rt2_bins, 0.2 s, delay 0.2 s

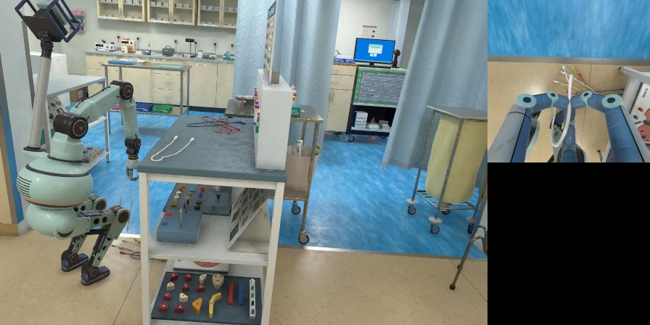R 426 89 410, 0 4 -100, 9 -100 -4, 0, tips 0 -7 133, 7 6 134, -4 3 133. Base. Camera -1008 -1672 1336, 79 51 -33, 56 -82 7

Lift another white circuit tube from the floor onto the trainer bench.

0 128 128 131 128 128 126 255 128 128 128 128 128 128 128 128 128 128 128 128
